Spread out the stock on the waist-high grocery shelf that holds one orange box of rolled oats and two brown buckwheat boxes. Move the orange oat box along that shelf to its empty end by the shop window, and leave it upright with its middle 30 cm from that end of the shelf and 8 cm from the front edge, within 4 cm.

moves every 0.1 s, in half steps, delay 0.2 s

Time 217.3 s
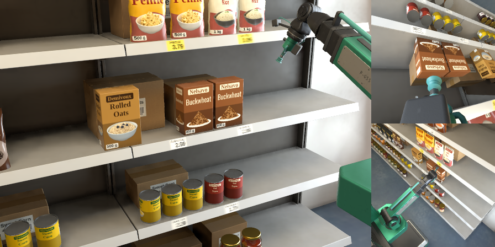C520 R581575617454587518453494412040e612543587

hold
R492502498504496498500
R478504492508492494500
R462506487514486490500
R450510483520480488500
R440512481524476486500
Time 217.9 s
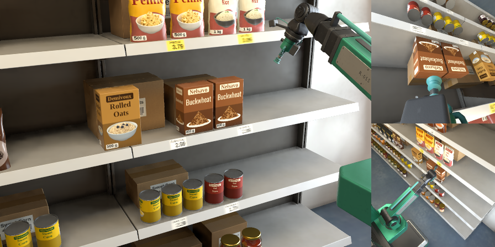C520 R578575616456587520457499410040e609543586

R432512477528472482500
R422514475532468480500
R416516473534466477500
R410516471534466475500
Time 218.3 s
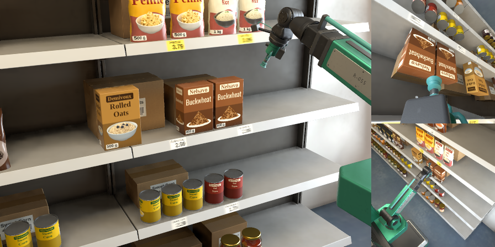C520 R564578612462588529476521405040e597545579

R408516469536464475500
R403518467538462473500
R399518466538462471500
R397518466538462469500
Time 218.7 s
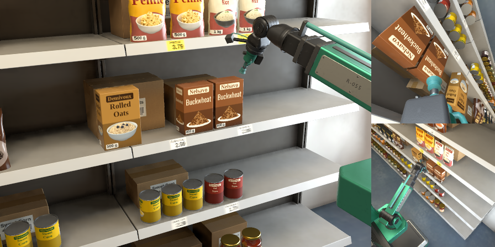C520 R544582605469585543507547412040e578549569

R397518466538462469500
R397520468538462469500
R397518466540462467500
R395518466539464465500
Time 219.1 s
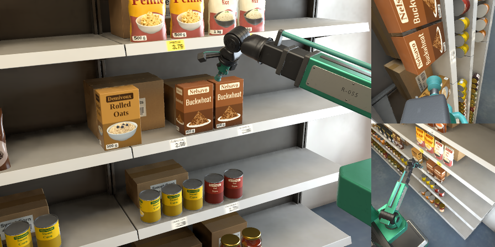C520 R519586597474576560547564439040e552556555

R399520466540466467500
R397520468540464467500
R397518468539466465500
R397518466539468465500
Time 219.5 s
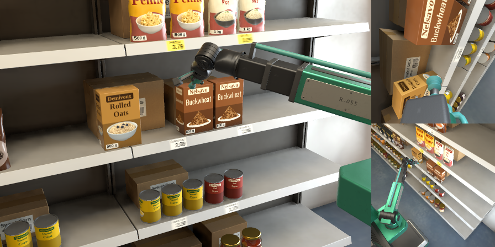C520 R499590590474564572572563471040e536563546

R401518467538468467500
R408516469538470467500
R412516471536472469500
R414516471536474469500
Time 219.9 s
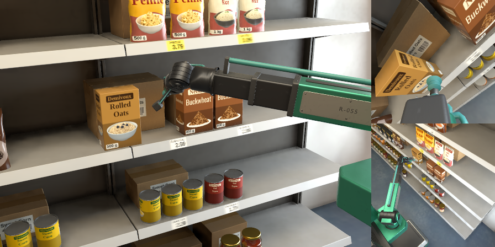C520 R478594583470548582589544507040e518572536

R422516473534476471500
R428514477530478476500
R436510479526482478500
R450510485522486482500
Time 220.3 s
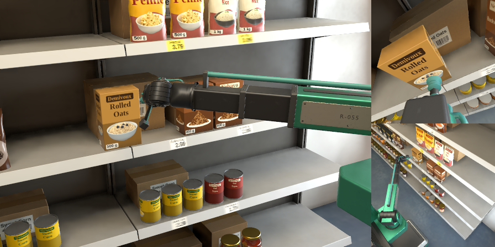C520 R459598577463533587593518533040e503581529

R460508487518488486500
R476504490512492492500
hold
R500500500
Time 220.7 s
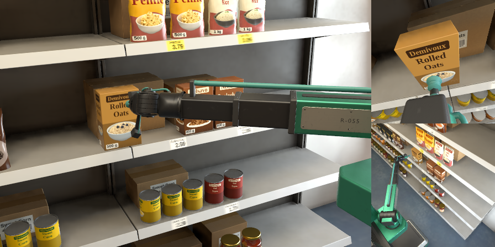C520 R449599574458525587590501543040e494587526

R500500502
hold
hold
R494504514508500504460
R486510528516500506500
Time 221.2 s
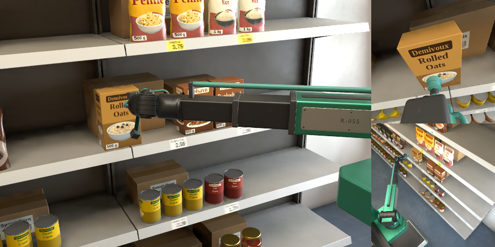C520 R448600573457524587590500544040e493588526

R479518546520500510500
R475520554522500512500
R473520556520500510500
R475516552518500508500
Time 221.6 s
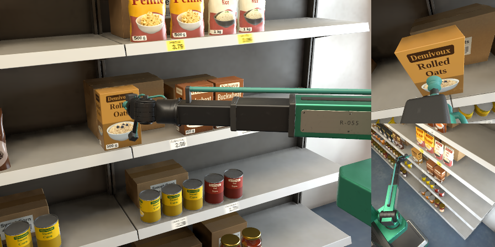C520 R446602579457514589590500544000e491594530

R483510540510498506500
R488502528
R492498518500500500500
R494498512
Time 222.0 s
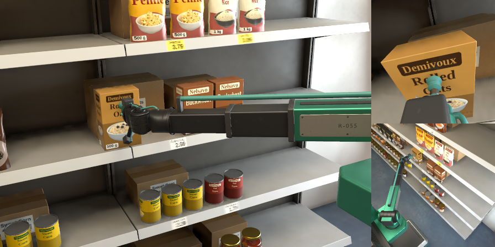C520 R441605590456500590590500544000e486603539

R494500510
R496500508
hold
hold
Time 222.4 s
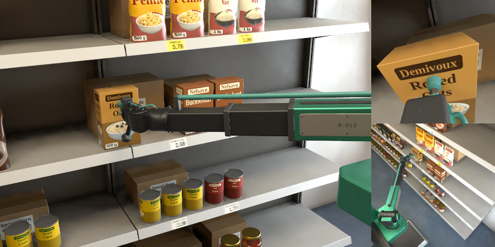C520 R439605593456500590590500544000e484602542

hold
R498492504
R498482504
R500470500
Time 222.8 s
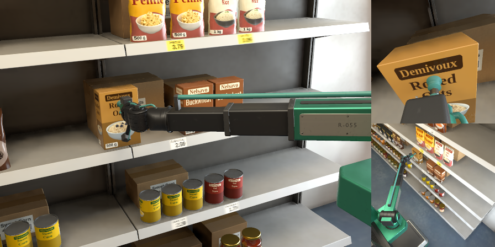C520 R439605593456501590590500544000e484602543

R504462496
R504464492502500502500
R504470492
R504482494
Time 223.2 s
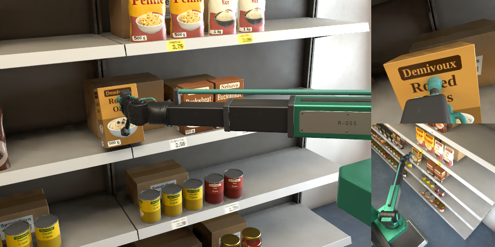C520 R439599593456501590590500544000e484598543

hold
hold
hold
R516492498496500498500
R534486495490502494500
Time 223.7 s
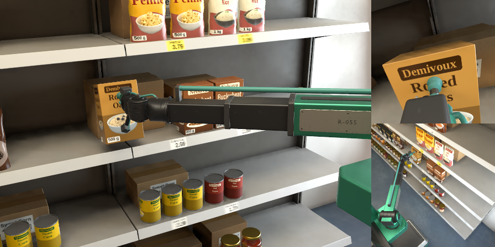C520 R440596592456500590590500544000e485595542

R554478493484504492500
R568474491478504490500
R586466491476504490500
R602462490474506488500
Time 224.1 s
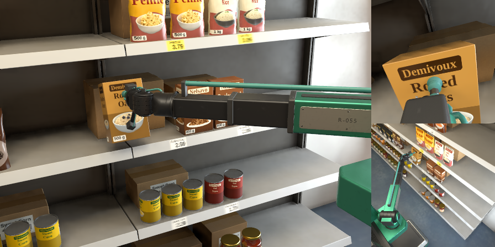C520 R446594592457509590590500543000e490589541

R606462490474506486500
R606464492472506486500
R608466498472506488500
R610468504474504488500
